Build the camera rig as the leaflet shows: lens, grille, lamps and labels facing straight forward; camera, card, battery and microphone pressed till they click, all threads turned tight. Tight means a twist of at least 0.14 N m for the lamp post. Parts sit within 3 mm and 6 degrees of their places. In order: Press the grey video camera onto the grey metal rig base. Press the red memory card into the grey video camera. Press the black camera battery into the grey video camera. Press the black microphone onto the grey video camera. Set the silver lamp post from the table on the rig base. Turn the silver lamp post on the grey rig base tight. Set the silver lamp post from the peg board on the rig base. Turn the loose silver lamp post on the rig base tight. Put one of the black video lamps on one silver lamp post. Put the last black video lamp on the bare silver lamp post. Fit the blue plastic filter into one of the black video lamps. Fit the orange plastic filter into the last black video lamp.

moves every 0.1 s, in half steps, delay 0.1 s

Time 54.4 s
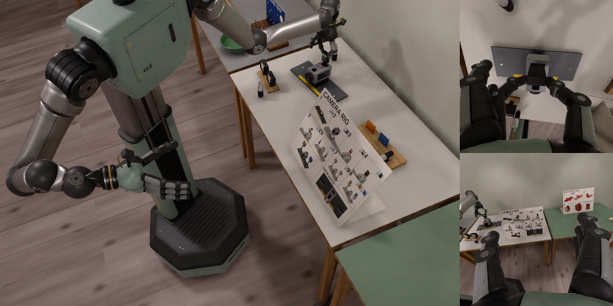C551 R453690394594523525526500403126t500425645i523574647m500574647r477574647e334715412 L584782602501600500548500412025t500522644i523422645m500480646r477422645e506729565

hold
hold
L499498498
hold
hold
hold
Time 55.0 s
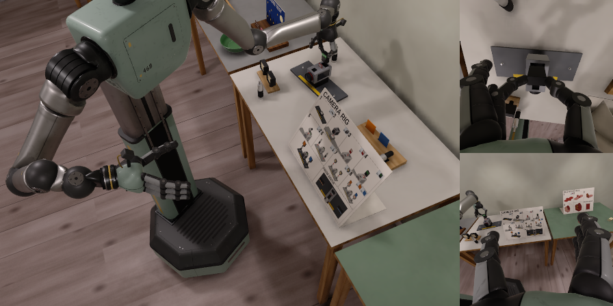C551 R453690394594523525526500403126t500425645i523574647m500574647r477574647e334715412 L584782602501600500548500412025t500522644i523422645m500480646r477422645e506729564

L497512497502500499500
L496522495
L497516497
hold
L498498501
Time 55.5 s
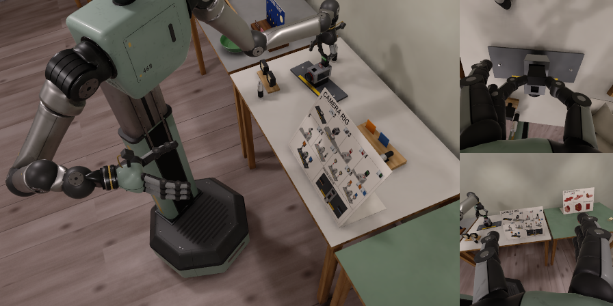C551 R453690394594523525526500403126t500425645i523574647m500574647r477574647e334715412 L584785601501600501548500412025t500522644i523422645m500480646r477422645e505730563

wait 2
L498502501501500502500
L498508501
L498512501
L498516501
L498518501
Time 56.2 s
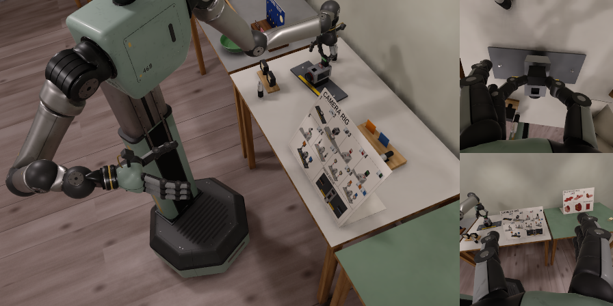C551 R453690394594523525526500403126t500425645i523574647m500574647r477574647e334715412 L584787602501600501548501412025t500523644i523422645m500480646r477422645e506730562

L498516501
L496518501500498500500
L496516501
L498508501
L497510500
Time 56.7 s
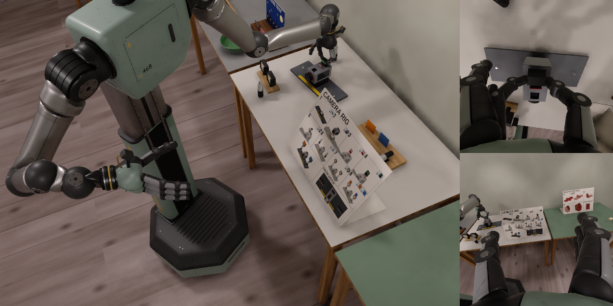C551 R453690394594523525526500403126t500425645i523574647m500574647r477574647e334715412 L584791602501600501549501413024t500522644i523422645m500480645r477422645e507730561

L497514500
L496514501
L496516501
hold
L497514500
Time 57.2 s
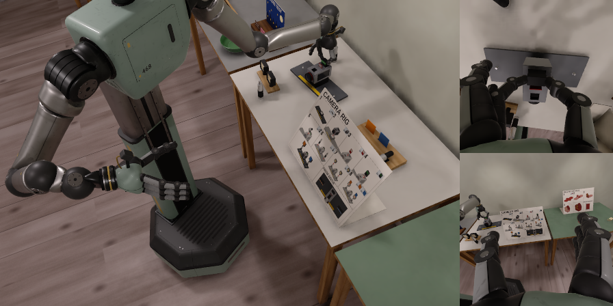C551 R452690393594522525526500403126t500425645i523574647m500574647r477574647e334715412 L584791602501600502549501413024t500522643i523422645m500480645r477422645e507730560

L498508501
L498506501498500501500
L497506500
hold
hold
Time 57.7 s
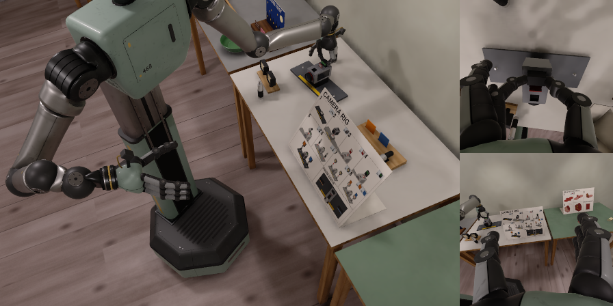C551 R453690394594523525526500403126t500425645i523574647m500574647r477574647e334715412 L584792601501600501549501413024t500522643i523422645m500480646r477422645e507729560

hold
L497508500
L497512500
L497514500
L497512500
L497514500
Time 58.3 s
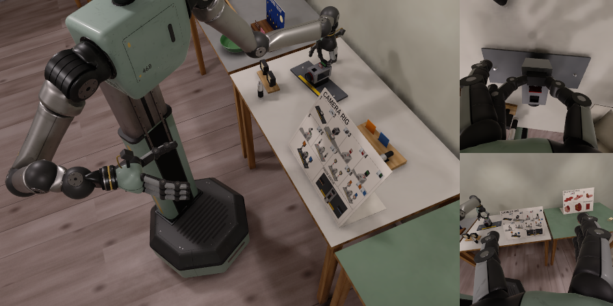C551 R452690394594522525526500403126t500425645i523574647m500574647r477574647e334715412 L584793601501600501549501413024t500522643i523422645m500480645r477422645e508729560

hold
L496516501
hold
L496518501
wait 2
L497508500
L497500500
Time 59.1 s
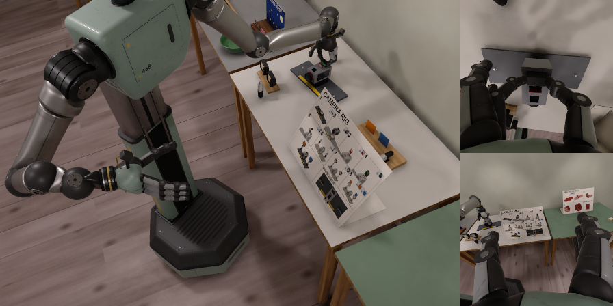C551 R452690393594522525526500403126t500425645i523574647m500574647r477574647e334715412 L584793601501600501549501413024t500522643i523422645m500480645r477422645e508729560

L497498500
L497496500
L497494500
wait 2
Lt500484494m500525489
L497496500t500499500m500501500
Lt500501500m500500501
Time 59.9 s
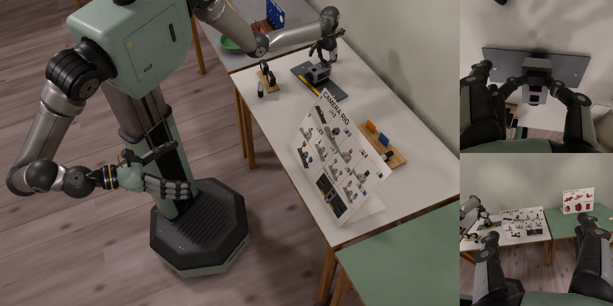C551 R453690394594523525526500403126t500425645i523574647m500574647r477574647e334715412 L584793601500600501549501413025t500523644i523422645m500479646r477422645e507730560

Lm500499500
Lt500500499
Lt500501499i500498499m500500499r500498499
Lt500505500i500497499m500496500r500497499
Lt500509501i500488494m500492500r500486493
Li500486492m500492500r500483491
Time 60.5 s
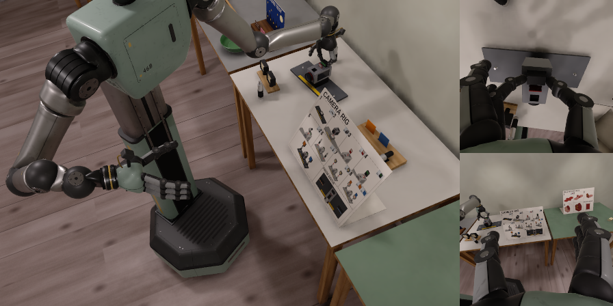C551 R453690394594523525526500403126t500425645i523574647m500574647r477574647e334715412 L584793601500600501549501413034t500527644i523420644m500475646r477420644e507730560

Lt500505501i500486492m500495500r500484490
Li500487491r500489492
Li500490492
L498492501r500494494
L498478501500500503500i500496496r500496496
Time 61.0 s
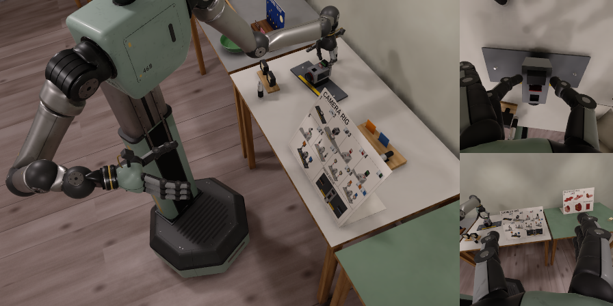C551 R453690394594523525526500403126t500425645i523574647m500574647r477574647e334715412 L584792601500600501549501413046t500533645i523401633m500469646r477400632e507730560

L496458493502498496500i500497498r500497497
L491436474504496483500r500498498
L486426451506492473500i500496496
L485426431505486469500
L482430415502482466500i500498498
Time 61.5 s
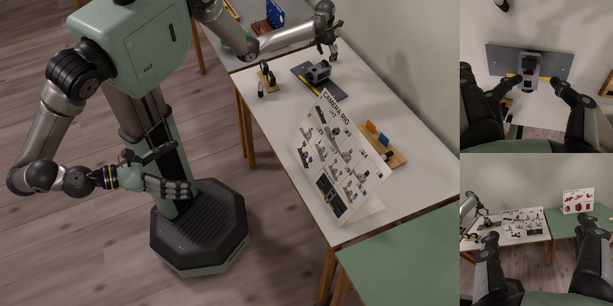C551 R453690394594523525526500403126t500425645i523574647m500574647r477574647e334715412 L583776592517598506554496416046t500533645i523398630m500469646r477402633e495736560

L478440413500480466500r500498498
L476456423499482472500
L479472442499488480500
L485486468499494487500r500494495
L492494488
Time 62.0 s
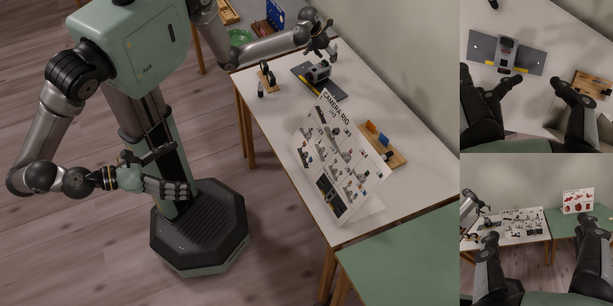C551 R453690394594523525526500403126t500425645i523574647m500574647r477574647e334715412 L578765574538592510562483424046t500533645i523397629m500469646r477403634e479741558

Lr500494494
Lr500497497
hold
Lr500497497
hold
B507501505
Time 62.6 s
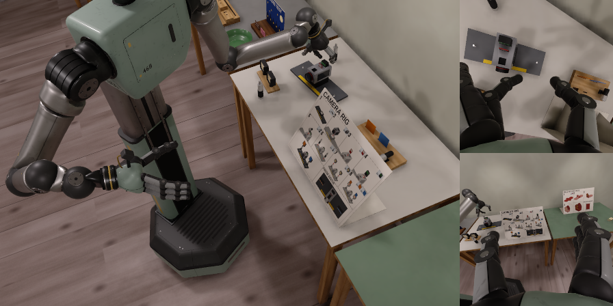C551 R453690394594523525526500403126t500425645i523574647m500574647r477574647e334715412 L578765574538592510562482424046t500533645i523397629m500469646r477400631e479741558

B518503515
L504502499 B531505525
B542507534
B550509540
B554511543
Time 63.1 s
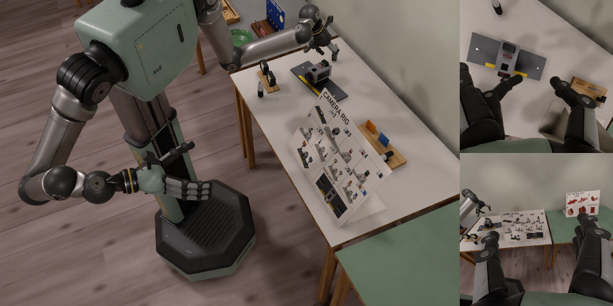C551 R474690390592522533534500406126t500425645i523574647m500574647r477574647e360715396 L584765580538592513568482429046t500533645i523397629m500469646r477400631e489741556

B554511544
B551510542
B543508536
B536506530
B524504520
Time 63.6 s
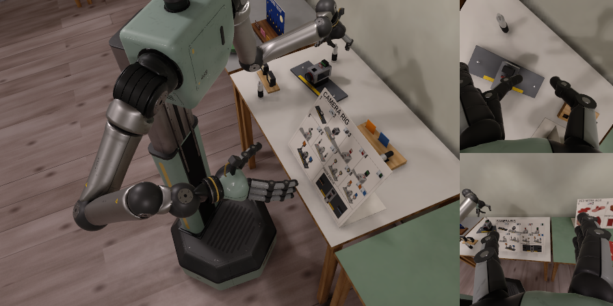C551 R517690389586523547548500412126t500425645i523574647m500574647r477574647e399715378 L597766593535592519578483440046t500533645i523397629m500469646r477400631e504741555

B511502509
hold
hold
hold
hold
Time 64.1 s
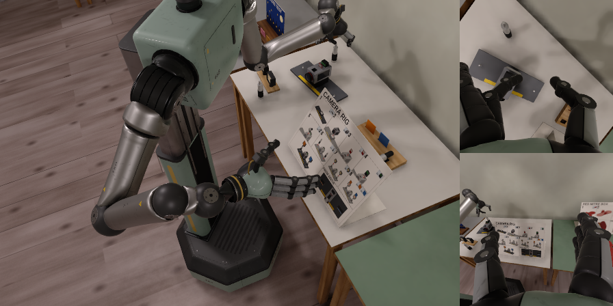C551 R522690390584522549550500413126t500425645i523574647m500574647r477574647e404715377 L597765596535592520580482443046t500533645i523397629m500469646r477400631e506741555

hold
hold
hold
hold
hold
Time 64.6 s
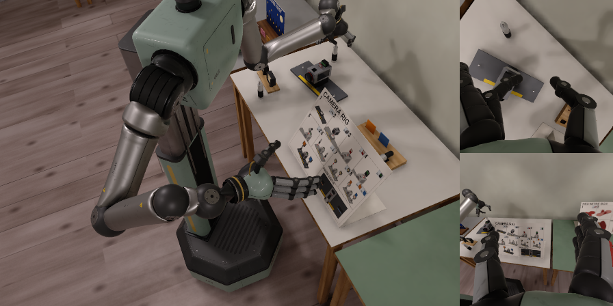C551 R524690389584523549550500413126t500425645i523574647m500574647r477574647e404715377 L598765596534592520580483442046t500533645i523397629m500469646r477400631e506741555

L506502484500502500500t500499500m500501500r500498498
L517510463501504502500t500496500m500504500
L528526444499506503500t500495500m500505500
L535540430497508504500t500495500
L537548422495512503500i500501501m500505499
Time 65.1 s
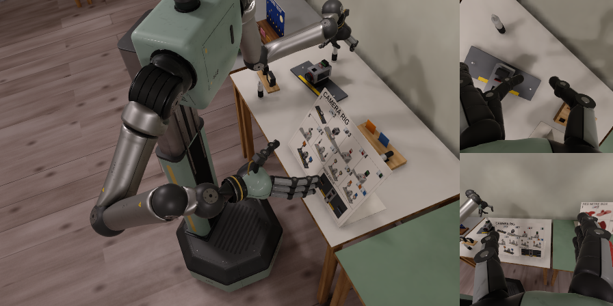C551 R523690390584523549550500413126t500425645i523574647m500574647r477574647e404715377 L602768588534592519579484440041t500530645i523397629m500472646r477400632e507741554

L541550420493514499500t500486496i500504504m500520494r500499499
L544550421492514497500t500499500i500500501m500501500r500497497
L545546424493514495500r500497498
L551544422492516493500m500491503
L554538423491516491500i500499499r500496496
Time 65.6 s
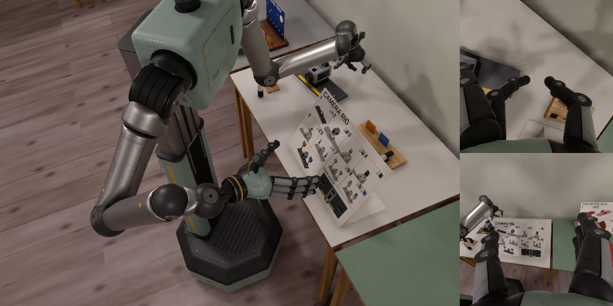C551 R523690389584523549550500413126t500425645i523574647m500574647r477574647e404715377 L614782567536593509570479432027t500524644i523399630m500479645r477401632e516741529

L557530421493516490500i500498498r500498498
L557522421496516491500
L555514416496516493500
L546508411497514495500
L531504405500512500500e509490482
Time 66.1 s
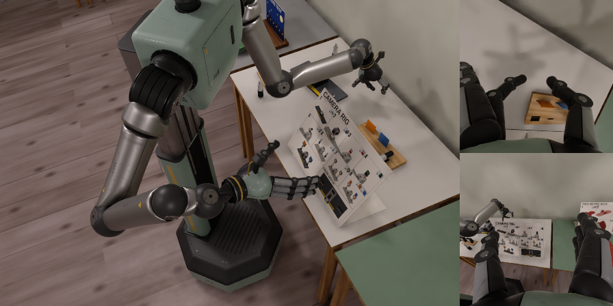C551 R523690389584523549550500413126t500425645i523574647m500574647r477574647e404715377 L631790541543590496556470423033t500527645i523399631m500475646r477398629e527733507

L515504399504512505500
L503504396507512510500
L492506397510512515500
L485510396511512519500
L480514396512510521500
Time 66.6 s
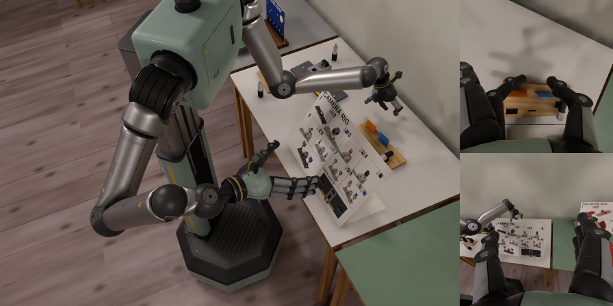C551 R523690389584522549550500413126t500425645i523574647m500574647r477574647e404715377 L634791516536593497550478416033t500527645i523399631m500475646r477398629e528732506

L476516400512508521500
L474516401511508519500
L472518407510508515500
L471522414508508512500e519468466
L476524432504506507500
